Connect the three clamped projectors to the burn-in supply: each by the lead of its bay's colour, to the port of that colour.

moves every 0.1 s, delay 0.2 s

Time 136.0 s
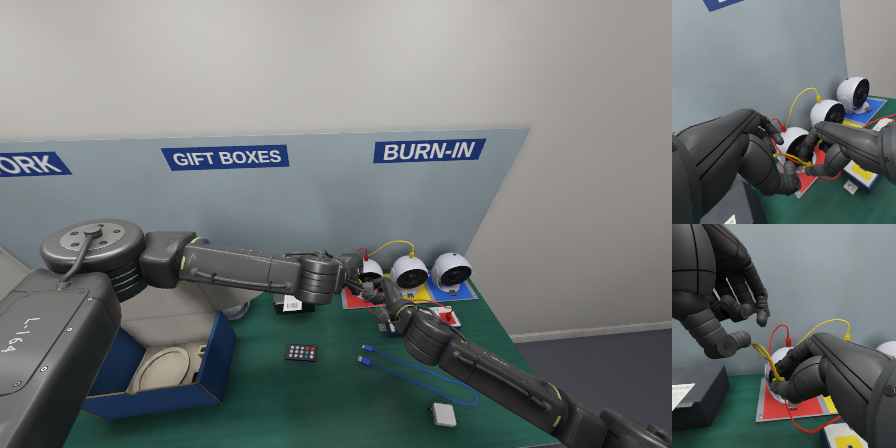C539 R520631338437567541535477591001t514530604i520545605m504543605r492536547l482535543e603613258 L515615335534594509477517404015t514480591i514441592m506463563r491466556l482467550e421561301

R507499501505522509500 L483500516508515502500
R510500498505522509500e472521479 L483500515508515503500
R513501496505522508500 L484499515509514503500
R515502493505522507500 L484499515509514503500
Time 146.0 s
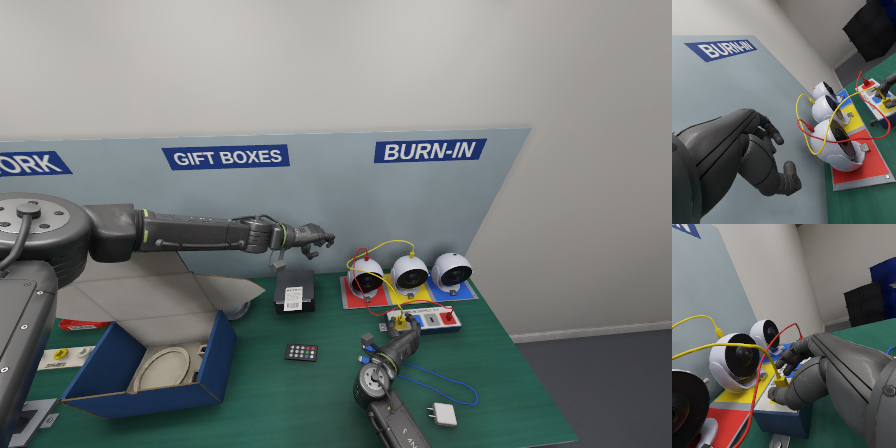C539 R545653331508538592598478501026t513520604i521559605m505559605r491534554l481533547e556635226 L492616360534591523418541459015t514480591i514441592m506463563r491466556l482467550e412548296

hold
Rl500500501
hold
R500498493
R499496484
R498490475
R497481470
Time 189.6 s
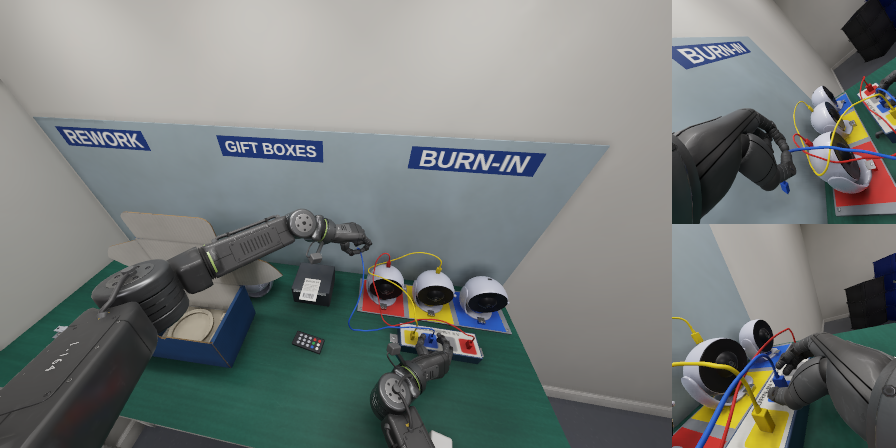C539 R563653319527541587596481479026t513520605i520559605m506559605r492534552l482533549e551633215 L518616359538591515411540481000t515467591i517456592m505462555r492465548l482465544e427580299

Ri500499500
Rr500500502
hold
R498499494 L501499497500501500500
R495497486 L503499495
R493491477 L506499491500502500500
R492482472 L508498488501503500500
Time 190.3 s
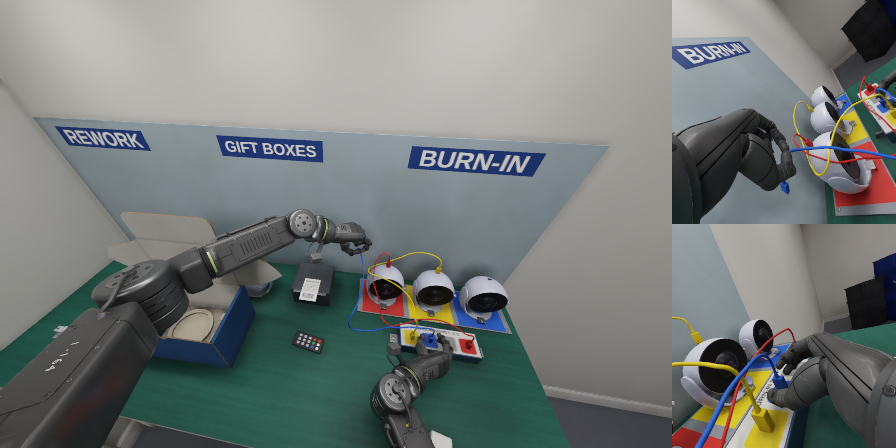C539 R562653318527541587596481479026t513519604i520559605m506559605r492534556l482533550e551633215 L518616359538591515410540481000t515467591i517456592m505462555r492465548l482465544e426580299

R497474475500498499500 L510498485500504500500
R506469483499493497500 L511498484500505500500
R519472494497488495500 L513498482500506500500
R531480507496484493500 L515497481500506500500
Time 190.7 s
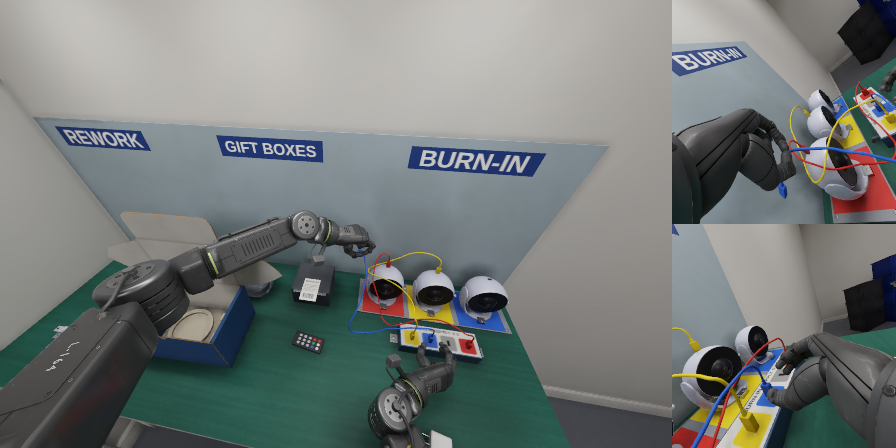C539 R560648310527542587596481479026t513519604i520559605m506559605r492534556l482533550e551630207 L520615356538591514410540484000t515467591i517456592m505462555r492465548l482465544e427581300

R539488516496481492500e558491499 L516497480500506500500
R543491521496480491500e565488504 L516497479500506500500
R542492521495479491500e567483506 L515498479500506500500
R539491520495479491500e565478507 L515498479500506500500e505497502
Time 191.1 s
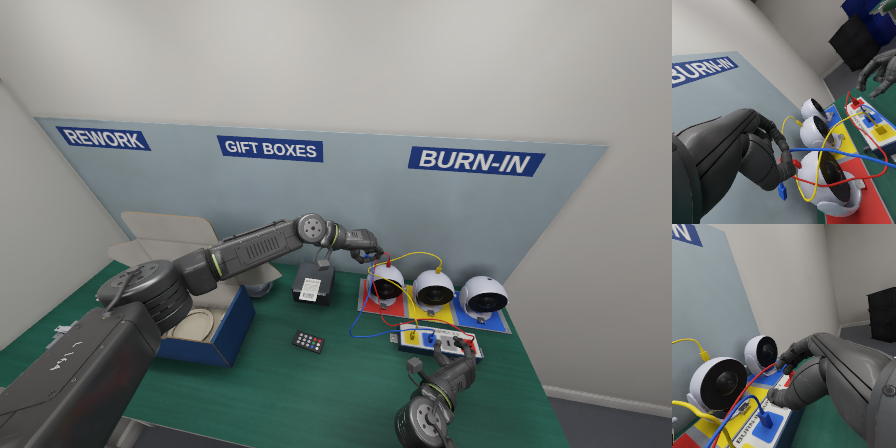C539 R568641311515544588596474497026t513519604i520558605m506559605r492534556l482533550e564627203 L525615350539591511409540490000t515467591i517456592m505462555r492465548l482465544e428581300

R536490518495479491500e563473507 L514498479500506500500
R532488516496479491500e561468508 L514497480500506500500
R529487514496479492500 L515497479500507500500
R524485513496479492500 L515497479500507500500
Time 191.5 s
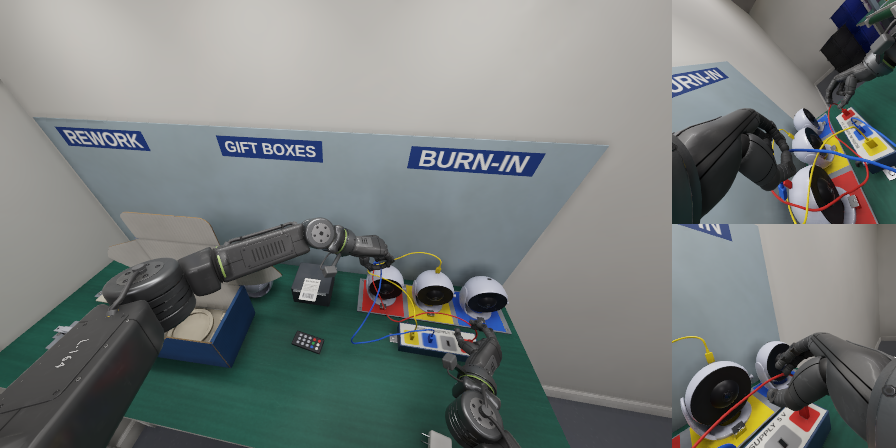C539 R581639319498548587591464522026t513519604i520558605m506559605r492534556l482533550e587620205 L530614343540591508408540496000t515467591i517456592m505462555r492465548l482465544e429580301

R520484511495478492500t500501500 L514497479500506500500
R516482509496478492500 L514497479500506499500
R513481507496478493500 L514497479500506499500
R510480506496478494500e528462506 L514497480500506500500
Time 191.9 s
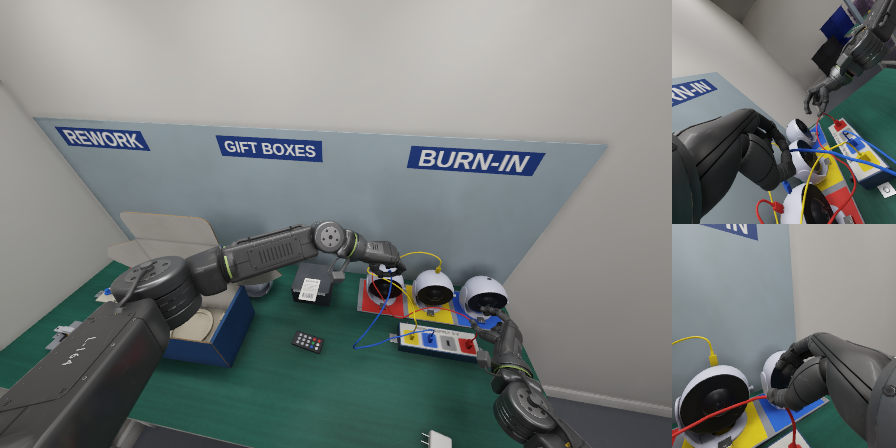C539 R590635323481554582578458546026t513519604i520558605m506559605r492534556l482533550e605606207 L535613337540592505408540504000t515467591i517456592m505462555r492465548l482465544e432580301

R506480504496478494500e522465506 L513497480500506500500
R504480503496478494500e519467506 L514497479500506500500
R501481501496478494500e518467507 L514497479500506500500
R499482500496478494500e515472508 L514498479500506500500
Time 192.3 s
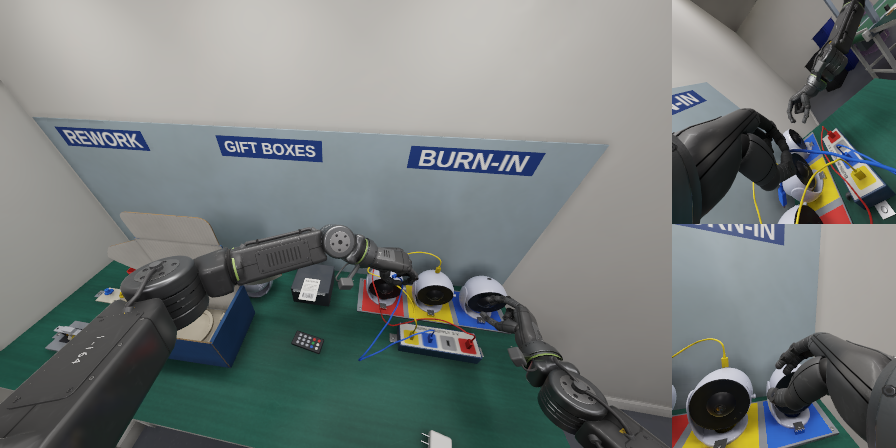C539 R593629326465560572560455566025t513520604i520558605m506559605r492534556l482533550e616593210 L540613330540591502409540510000t515467591i517456592m505462555r492465548l482465544e434580302

R496483499496478495500e512476508 L514497479500506500500
R494484498497478495500e509482508 L514497479500506500500
R493486497497478495500e507487509 L514497479500506500500
R491487496497478495500e506491510 L514498479500506500500
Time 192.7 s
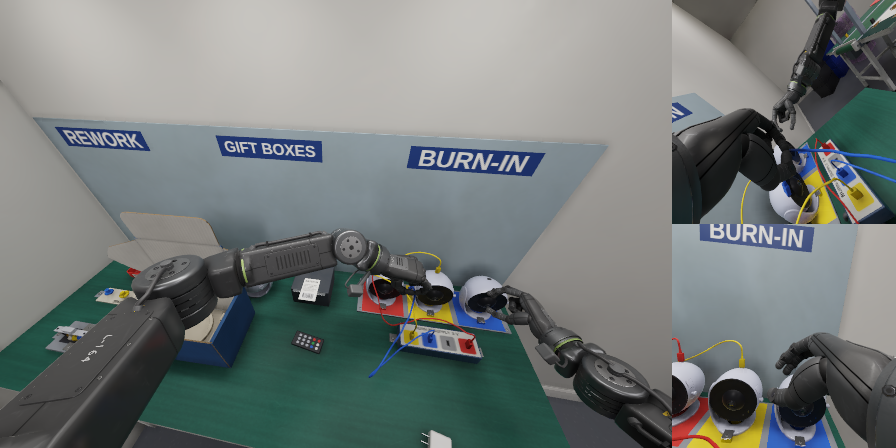C539 R593623326452566558537456582025t513520604i520558605m506559605r492534556l482533550e621583212 L545612323540591500410540516000t515467591i517456592m505462555r492465548l482465544e438580302

R489489495496477496500 L514498480500506499500
R487490495496477496500 L514497479500506499500
R485491494496477496500e504501513 L514497479500506500500
R484491493497477496500e502506514 L514497479500506500500
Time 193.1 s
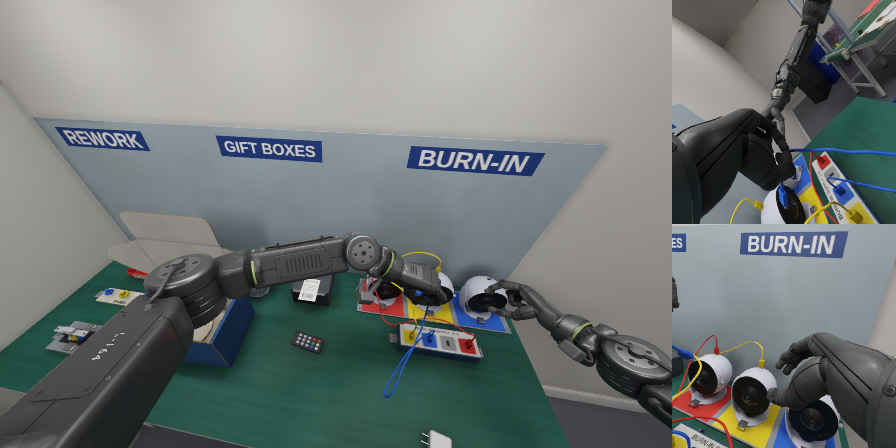C539 R590619324443571541512458590025t513520604i520558605m506559605r492534556l482533550e623578215 L551612316540591497411540523000t515467591i517456592m505462555r492465548l482465544e442580303

R483492492496477496500e502508515 L513497480500506500500
R482492492496477496500e502508518 L512497481500506500500
R482493492496478497500e503506520 L511498483500505500500
R482493492496478497500e504502522 L510498486500504500500
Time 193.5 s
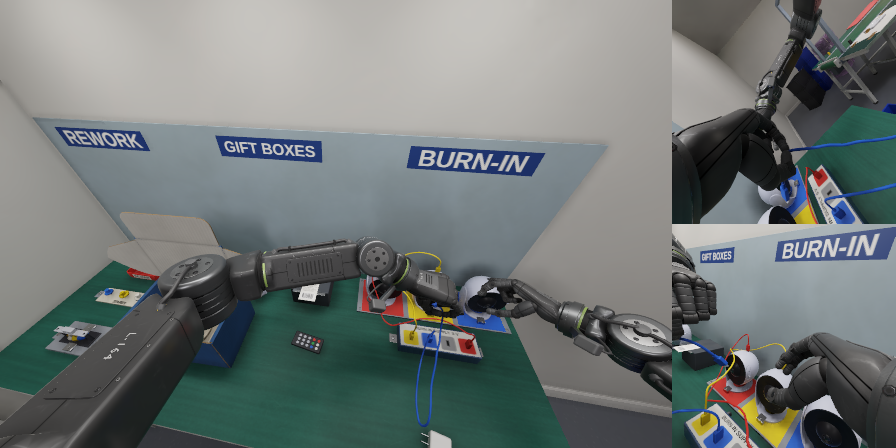C539 R585617322438575521485461591025t513520604i520558605m506559605r492534556l482533550e624579219 L556611310540591494413540529000t515467591i517456592m505462555r492465548l482465544e447580303

R484493493497479497500 L508498488500504500500
R486494494497482497500 L506498490
R489495496498488498500 L503498493500502499500
L501499495
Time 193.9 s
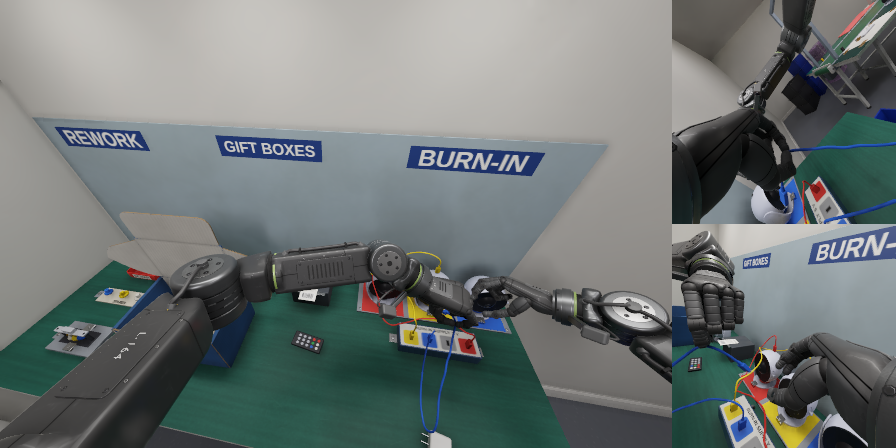C539 R579615319438578502460467586025t513520604i520558605m506559605r492534556l482533550e625580226 L559610305539592492415540534000t515467591i517456592m505462555r492465548l482465544e450580303

hold
R499499498500499500500
hold
hold
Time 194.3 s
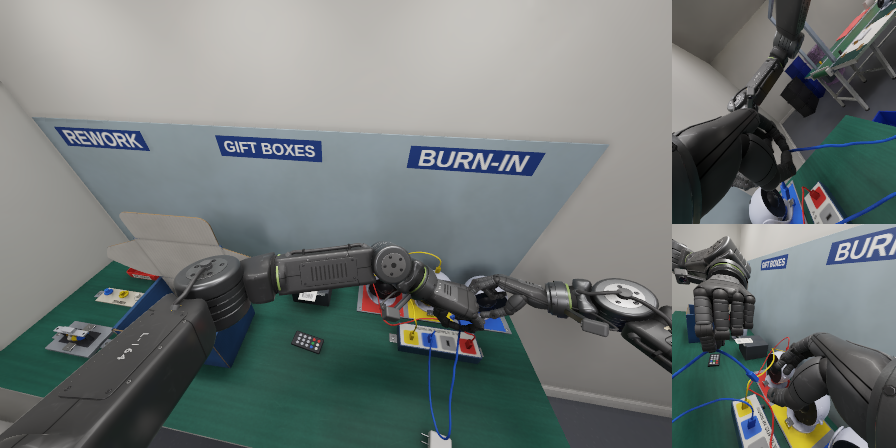C539 R577614318440579494451469581025t513520604i520558605m506559605r492534556l482533550e626578230 L561610303540591491416540535000t515467591i517456592m505462555r492465548l482465544e452581302

hold
hold
hold
R498499498
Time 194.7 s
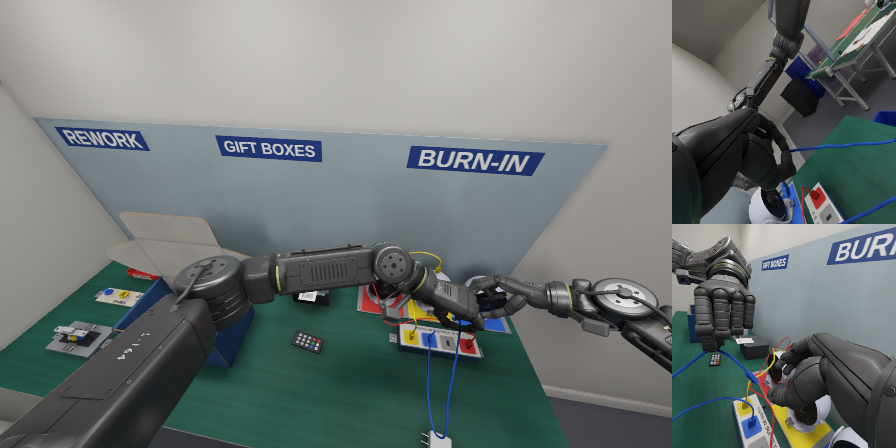C539 R577614317439579493450469581025t513520604i520558605m506559605r492534556l482533550e626578230 L561610303540591491416540535000t515467591i517456592m505462555r492465548l482465544e451581303

L498499500
Le501496501
R498499499
hold
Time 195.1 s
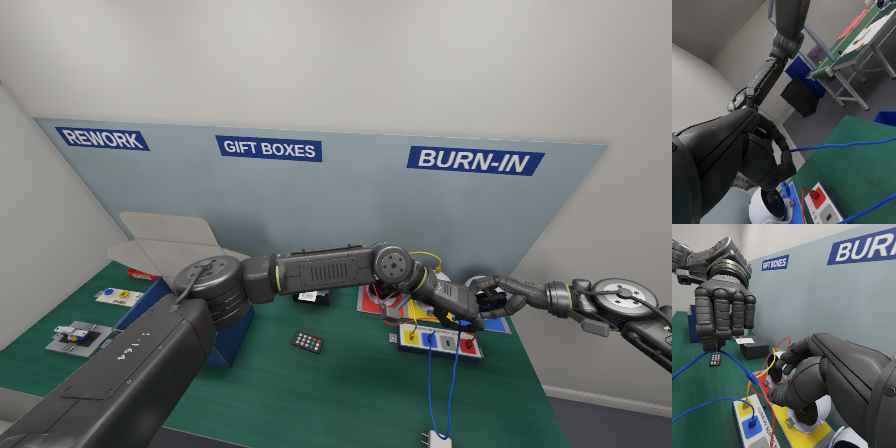C539 R577614317439579493450469581025t513520604i520558605m506559605r492534556l482533550e626578230 L561610303540591491416540535000t515467591i517456592m505462555r492465548l482465544e451581303

hold
hold
R495502496501503502500t500501500i500498500
R491504494502505504500t500503500m500499500
